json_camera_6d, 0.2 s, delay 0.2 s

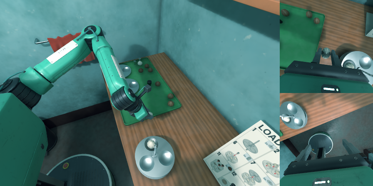R -46 296 280, 4 67 74, 16 73 -66, 110. L 45 103 675, 52 39 76, 39 68 -62, 33. Base. Camera 706, -4 -67 -74
{"right": {"position": [-0.046, 0.296, 0.280], "rotation": [0.987, -0.141, 0.077, 0.156, 0.731, -0.665], "gripper": 0.110}, "left": {"position": [0.045, 0.103, 0.675], "rotation": [0.759, -0.621, -0.196, 0.394, 0.678, -0.621], "gripper": 0.033}, "base": [0.000, 0.000, 0.000]}

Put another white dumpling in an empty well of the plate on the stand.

{"right": {"position": [-0.046, 0.296, 0.280], "rotation": [0.987, -0.142, 0.076, 0.156, 0.731, -0.664], "gripper": 0.110}, "left": {"position": [0.023, 0.169, 0.602], "rotation": [0.784, -0.573, -0.241, 0.318, 0.703, -0.636], "gripper": 0.031}, "base": [0.000, 0.000, 0.000]}
